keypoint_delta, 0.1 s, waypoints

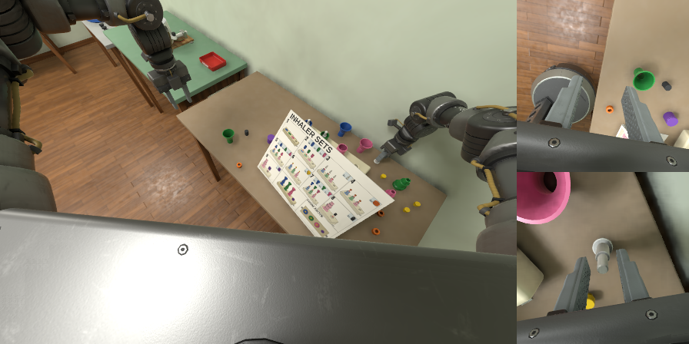R 566 658 432, 0 100 0, 91 0 42, 31. L -278 431 522, 0 100 0, 77 0 64, 45. Camera 1543, 0 88 47, 100 0 0

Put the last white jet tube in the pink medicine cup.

R500499500520500510479500491 L500500500500500501501500500
